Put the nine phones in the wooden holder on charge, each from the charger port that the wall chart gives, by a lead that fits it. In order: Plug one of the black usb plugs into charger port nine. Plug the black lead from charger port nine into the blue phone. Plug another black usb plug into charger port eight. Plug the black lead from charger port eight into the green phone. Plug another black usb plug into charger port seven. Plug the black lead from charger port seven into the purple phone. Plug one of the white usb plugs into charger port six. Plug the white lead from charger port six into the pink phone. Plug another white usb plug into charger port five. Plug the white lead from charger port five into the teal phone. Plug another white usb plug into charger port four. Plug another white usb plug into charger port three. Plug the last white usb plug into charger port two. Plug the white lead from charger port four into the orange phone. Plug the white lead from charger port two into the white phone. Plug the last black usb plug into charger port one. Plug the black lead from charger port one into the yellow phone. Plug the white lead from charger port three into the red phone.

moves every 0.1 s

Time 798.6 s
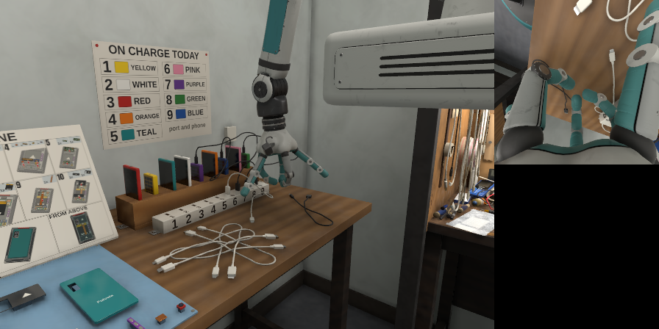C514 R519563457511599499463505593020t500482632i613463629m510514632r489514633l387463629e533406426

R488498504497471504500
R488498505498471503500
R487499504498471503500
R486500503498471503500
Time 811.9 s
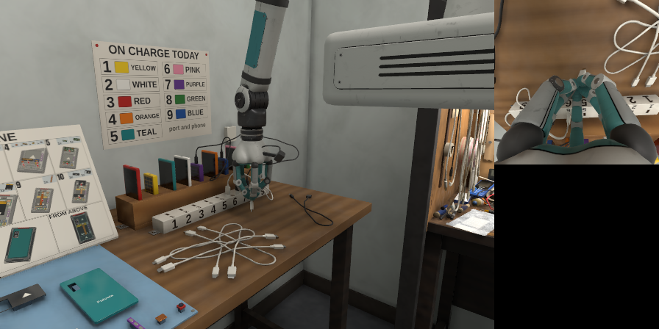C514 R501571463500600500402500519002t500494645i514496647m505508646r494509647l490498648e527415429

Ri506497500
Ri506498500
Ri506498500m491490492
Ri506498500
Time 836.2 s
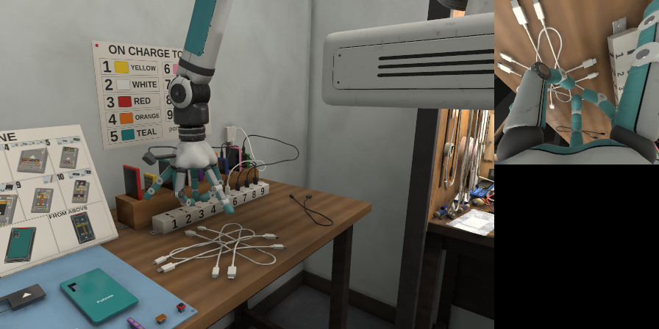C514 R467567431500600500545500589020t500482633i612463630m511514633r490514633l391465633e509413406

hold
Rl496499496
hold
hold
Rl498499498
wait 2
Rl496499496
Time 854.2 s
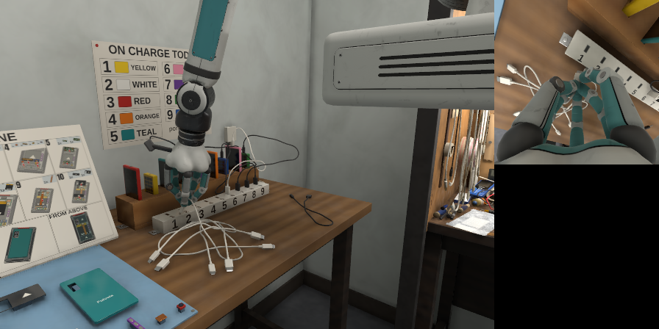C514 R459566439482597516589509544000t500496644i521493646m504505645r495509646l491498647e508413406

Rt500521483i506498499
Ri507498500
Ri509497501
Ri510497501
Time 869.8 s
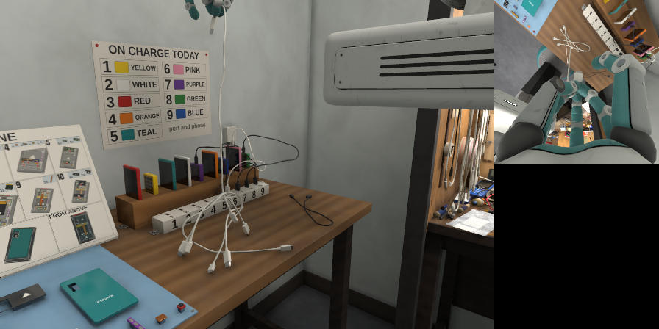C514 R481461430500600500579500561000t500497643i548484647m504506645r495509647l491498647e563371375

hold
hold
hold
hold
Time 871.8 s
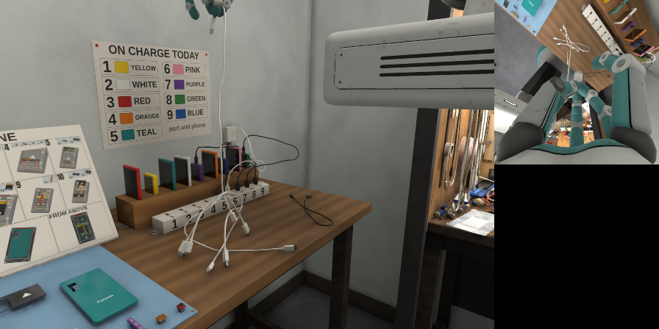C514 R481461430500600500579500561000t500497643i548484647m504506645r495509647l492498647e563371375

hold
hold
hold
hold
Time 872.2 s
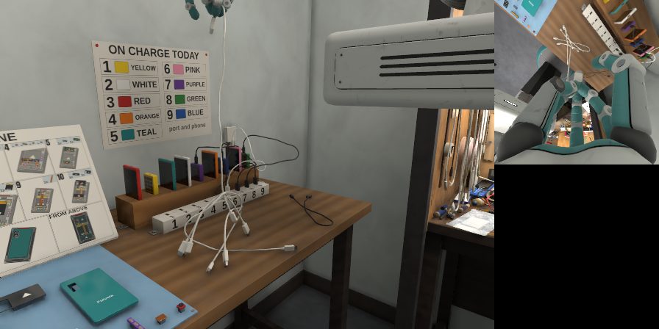C514 R481461430500600500579500561000t500497643i548484647m504506645r495509647l492498647e563371375

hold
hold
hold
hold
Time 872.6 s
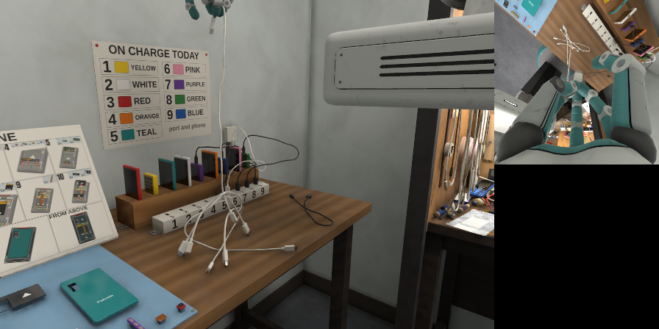C514 R481461430500600500579500561000t500497643i548484647m504506645r495509647l492498647e563371375

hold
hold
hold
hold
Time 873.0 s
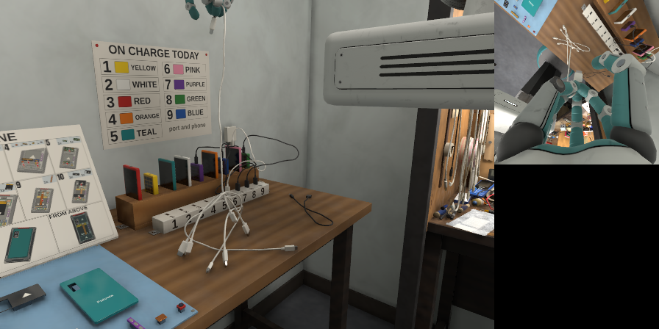C514 R481461430500600500579500561000t500497643i548484647m504506645r495509647l491498647e563371375

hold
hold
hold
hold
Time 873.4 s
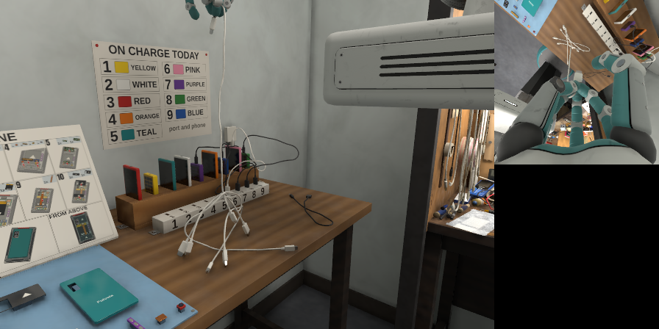C514 R481461430500600500579500561000t500497643i548484647m504506645r495509647l492498647e563371375

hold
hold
Rl513503492
hold
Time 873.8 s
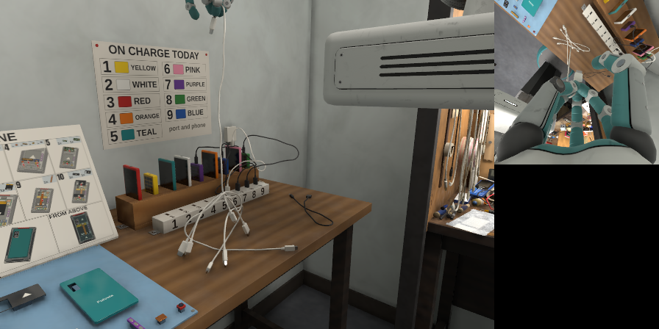C514 R481461430500600500579500561000t500497643i548484647m504506645r495509647l492498647e563371375

hold
hold
hold
hold
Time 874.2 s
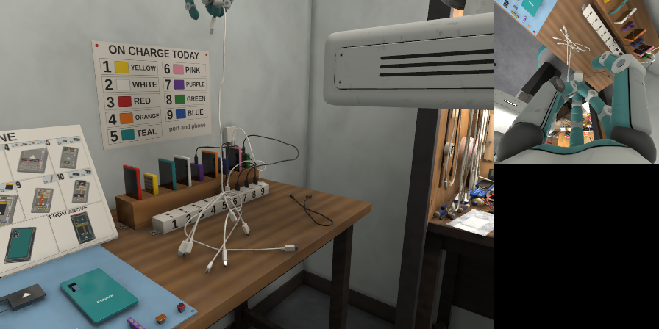C514 R481461430500600500579500561000t500497643i548484647m504506645r495509647l491498647e563371375

hold
hold
hold
hold
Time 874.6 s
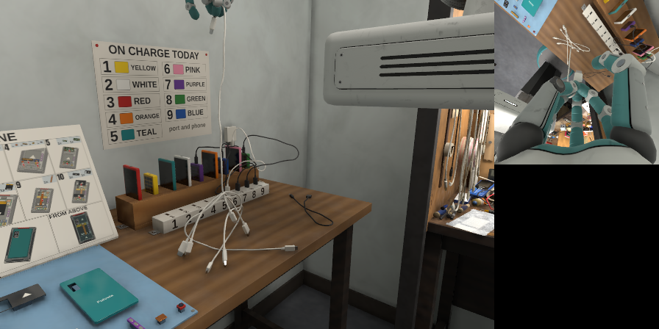C514 R481461430500600500579500561000t500497643i548484647m504506645r495509647l491498647e563371375

hold
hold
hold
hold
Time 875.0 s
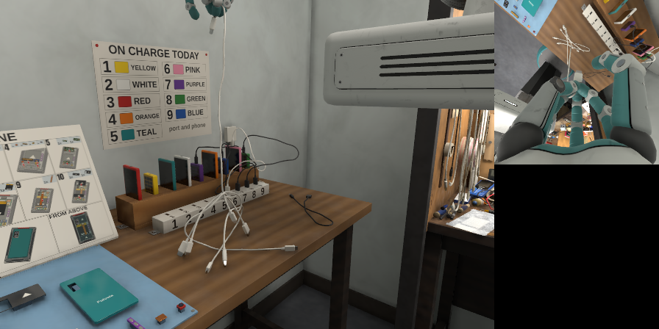C514 R481461430500600500579500561000t500497643i548484647m504506645r495509647l491498647e563371375

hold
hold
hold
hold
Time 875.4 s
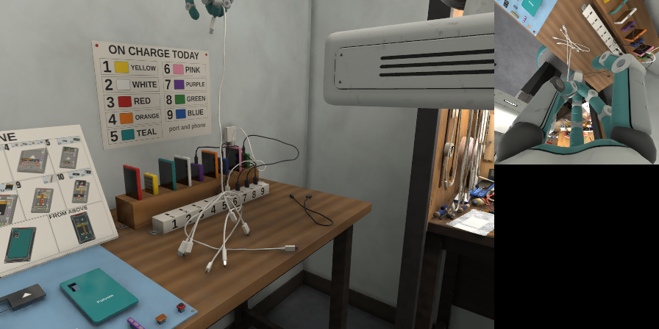C514 R481461430500600500579500561000t500497643i548484647m504506645r495509647l491498647e563371375

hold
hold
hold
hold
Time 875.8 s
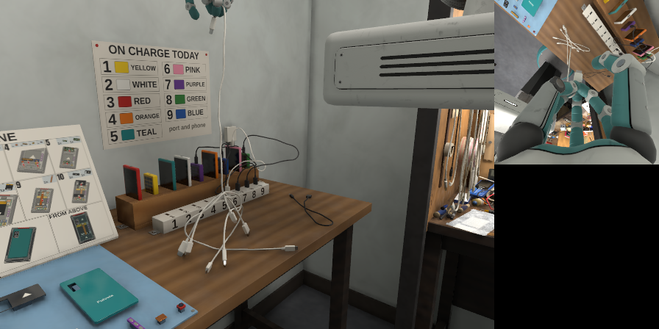C514 R481461430500600500579500561000t500497643i548484647m504506645r495509647l491499647e563371375

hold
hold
R500494501
R499489502
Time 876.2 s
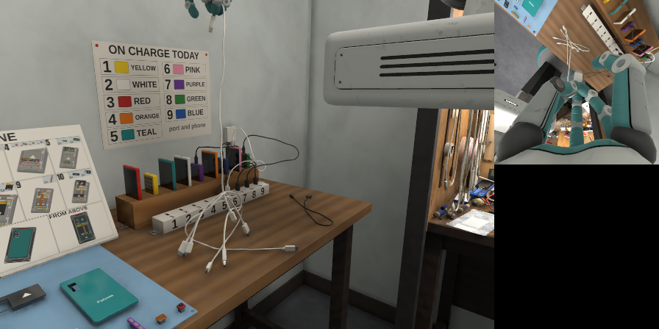C514 R481460430500600500579500561000t500497643i548484647m504506645r495509647l491498647e562371375

R498487503
R498487504
R499488504
R499488503
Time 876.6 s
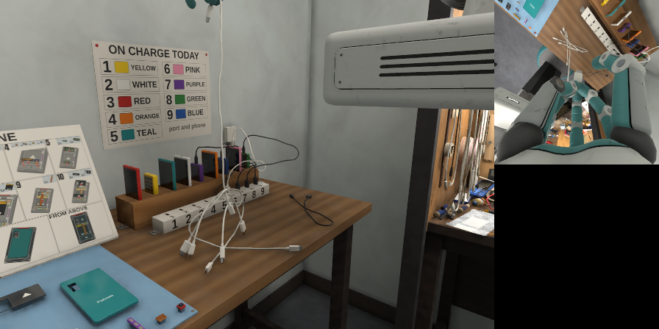C514 R479455432500600500579500561000t500497643i548484647m504506645r495509647l491499647e562371375

R499487503
R498487503
R498488503
R498488503
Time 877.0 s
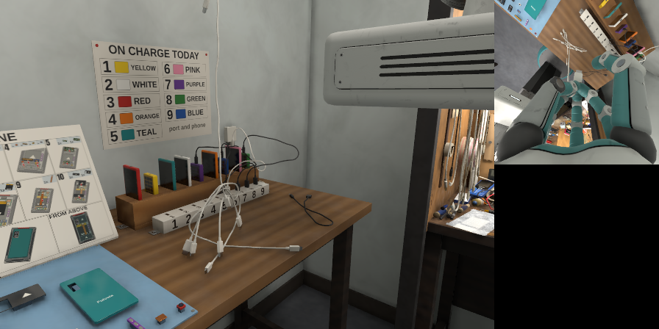C514 R478450433500600500579500561000t500497643i548484647m504506645r494509647l491499647e561371376

R500492502
hold
hold
hold
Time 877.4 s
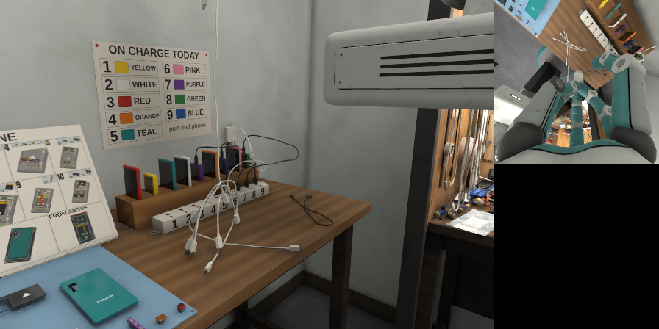C514 R477449433500600500579500561000t500497643i548484647m504506645r495509647l491499647e561371376

hold
hold
hold
hold
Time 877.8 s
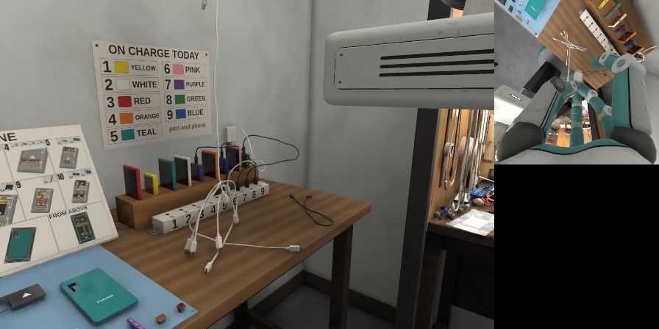C514 R477449433500600500579500561000t500497643i548484647m504506645r494509647l491499647e561371376

hold
hold
hold
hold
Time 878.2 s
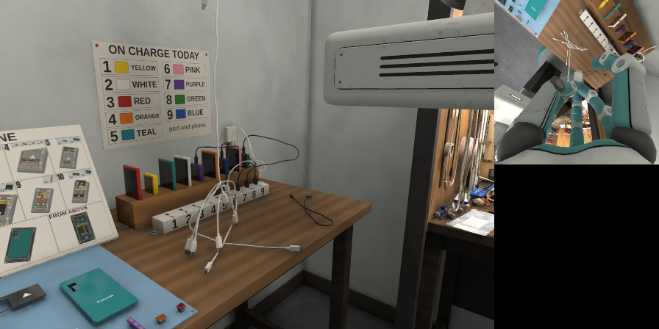C514 R477449433500600500579500561000t500497643i548484647m504507645r494509647l491499647e561371376

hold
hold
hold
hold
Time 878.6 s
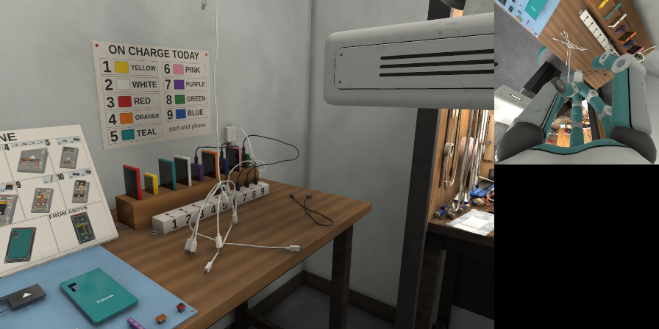C514 R477449433500600500579500561000t500500641i548484647m505507645r495509647l491499647e561371376

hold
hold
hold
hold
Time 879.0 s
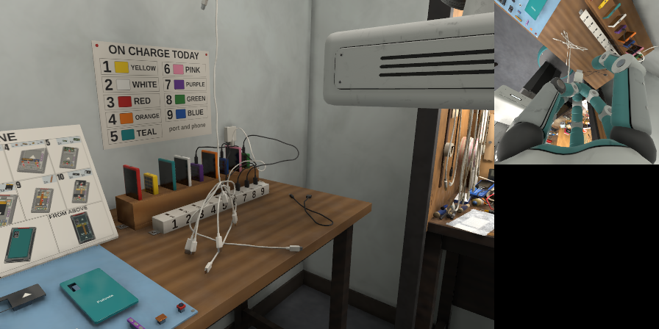C514 R477449433500600500579500561000t500501641i548484647m506508646r495509647l491499647e561371376

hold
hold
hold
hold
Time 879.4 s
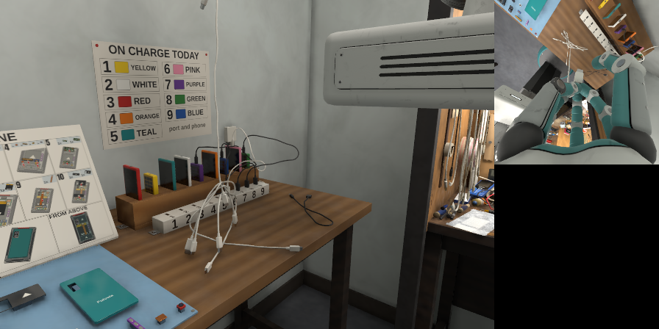C514 R477449433500600500579500561000t500501641i548484647m506508646r494510647l490499647e561371376

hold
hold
R502503508
R501508516
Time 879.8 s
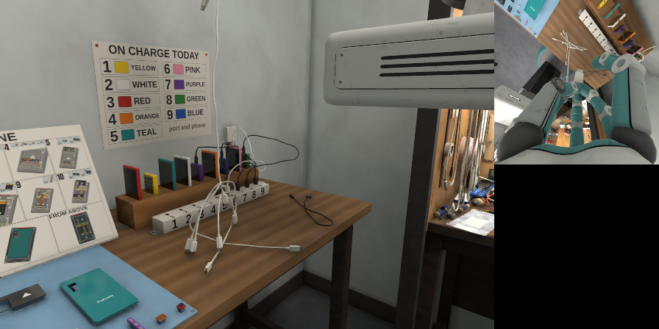C514 R478450436500600500579500561000t500501640i548484647m506508646r495510647l490499647e560372376

R503511519
R506511517
R509511516
R511512515
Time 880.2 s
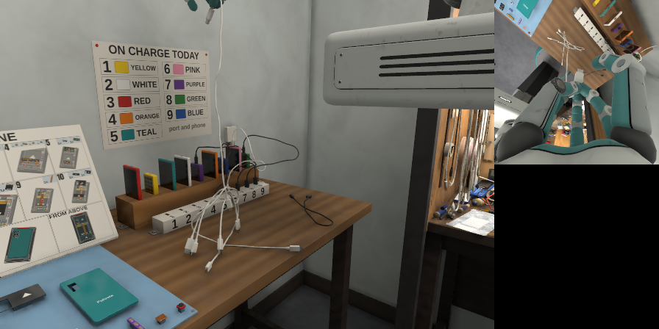C514 R480455443500600500579500561000t500501640i548484647m506508646r495510647l490499647e558372380

R512512514
R511512514
R511513513
R510515512
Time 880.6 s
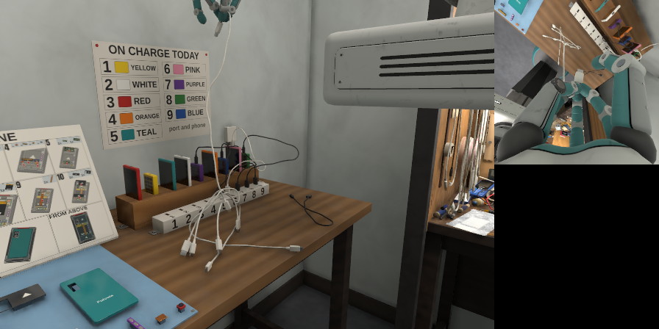C514 R484461449500600500579500561000t500501640i548484647m506508646r495510647l490499647e557373382

R510515511
R510515511
R510515511
R510516510
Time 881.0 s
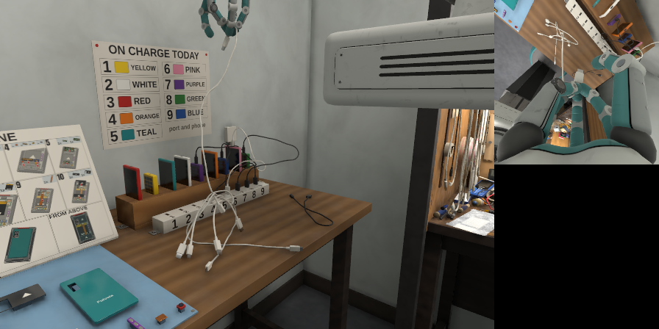C514 R487468454500600500579500561000t500501640i548484647m506508646r495510647l490499647e556374384

R509517510
R508515509
R506509506
hold
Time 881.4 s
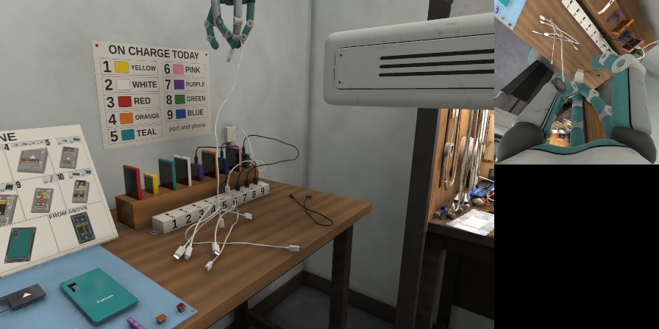C514 R489474457500600500579500561000t500501640i548484647m506508646r495510647l490499647e555374387

hold
hold
hold
hold
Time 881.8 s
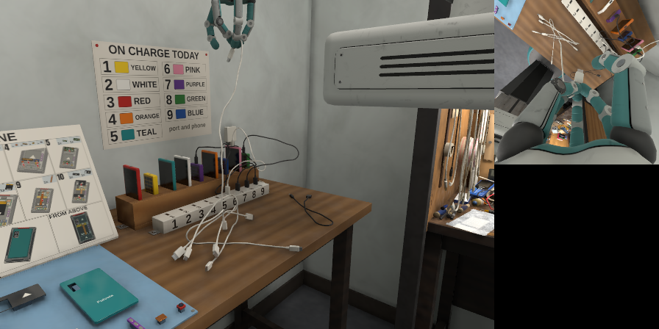C514 R490473457500600500579500561000t500501640i548484647m506508646r495510647l490499647e555374387

hold
hold
hold
hold
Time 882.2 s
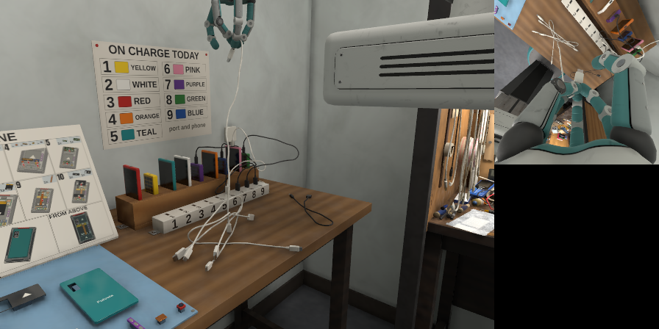C514 R490473457500600500579500561000t500501640i548484647m506508646r495510647l490499647e555374387

hold
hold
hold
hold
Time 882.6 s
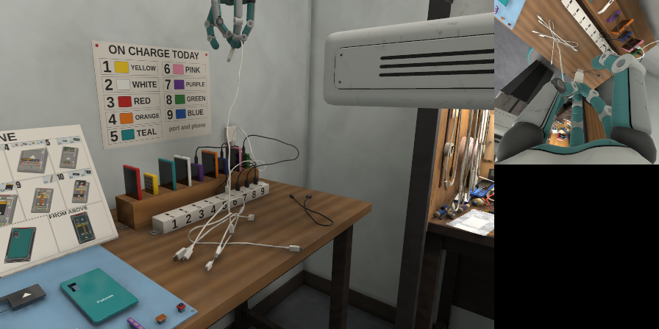C514 R490473457500600500579500561000t500501640i548484647m506508646r495510647l490499647e555374387

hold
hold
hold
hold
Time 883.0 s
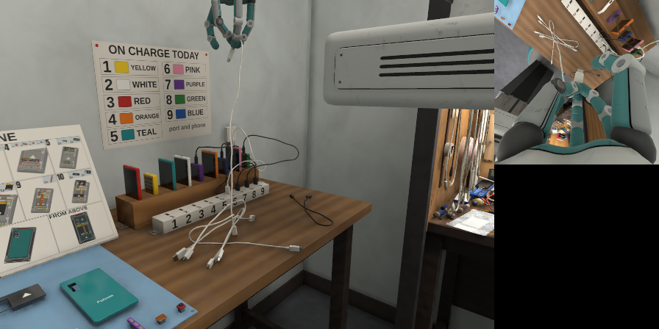C514 R490473457500600500579500561000t500501640i548484647m506508646r495510647l490499647e555374387

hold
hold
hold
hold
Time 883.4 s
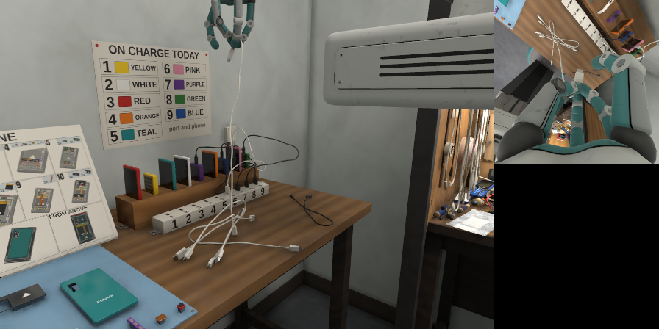C514 R490473457500600500579500561000t500501640i548484647m506508646r495510647l490499647e555374387

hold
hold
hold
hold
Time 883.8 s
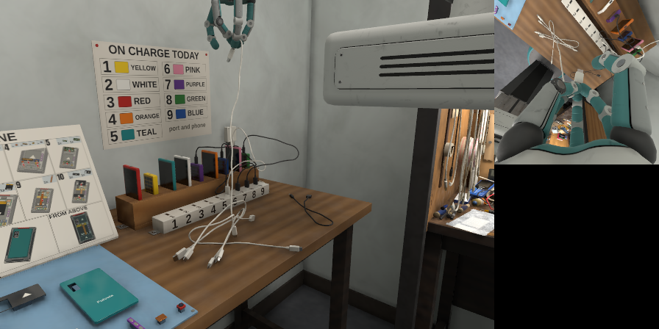C514 R490473457500600500579500561000t500501640i548484647m506508646r495510647l490499647e555374387

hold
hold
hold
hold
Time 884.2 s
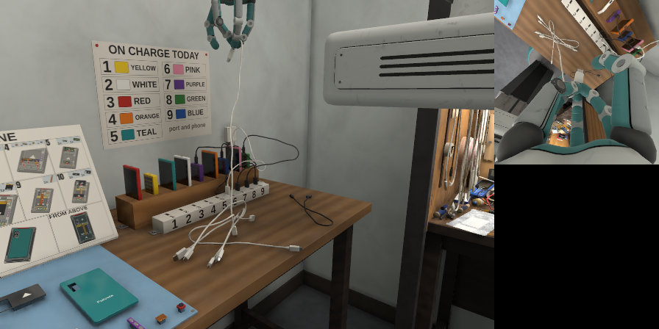C514 R490473457500600500579500561000t500501640i548484647m506508646r495510647l490499647e555374387

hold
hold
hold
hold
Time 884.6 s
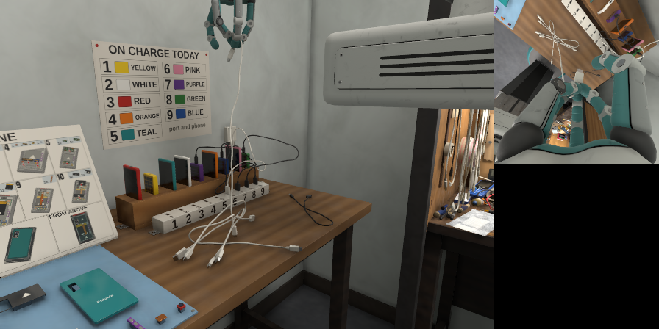C514 R490473457500600500579500561000t500501640i548484647m506508646r495510647l490499647e555374387

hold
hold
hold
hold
